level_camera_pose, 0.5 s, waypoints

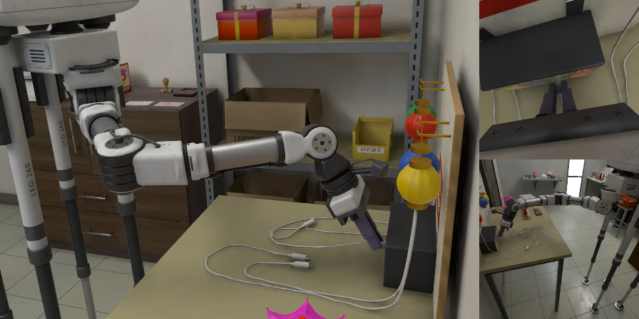R 235 487 856, 47 87 -16, -33 0 -94, 11. Base. Camera 1341, -2 34 94, 100 5 0
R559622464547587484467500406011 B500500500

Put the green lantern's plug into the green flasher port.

R559622463549586483467500406000
